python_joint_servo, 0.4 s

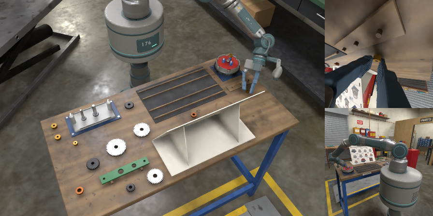R joints -33 76 54 -55 61 118, 748 250 19, 44 -57 -70, 79 61 0, 17. Torso joints 274. Base. Camera 1384 -624 1084, -55 32 -77, 52 86 -1
arm.servo_j([-0.571, 1.318, 0.935, -0.964, 1.059, 2.056])
arm.gripper.move(0.017)
torso.move(0.274)
base.move(0.000, 0.000, 0.000)

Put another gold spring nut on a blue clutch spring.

arm.servo_j([-0.519, 1.075, 1.195, -0.765, 0.850, 1.734])
arm.gripper.move(0.000)
